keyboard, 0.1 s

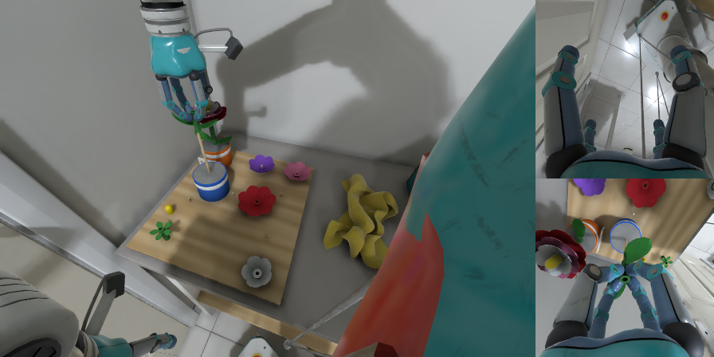R -140 190 353, -1 100 2, -68 0 -74, 8, tips 0 -10 123, 11 0 122, 0 11 122, -11 0 122. L -183 354 -26, -10 98 -16, 60 18 77, 126, tips 0 73 123, 73 0 123, 0 -73 123, -73 0 123. Base. Head -48 46. Camera 427, 0 72 69, 100 0 0

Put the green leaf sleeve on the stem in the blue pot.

R> f2 x8
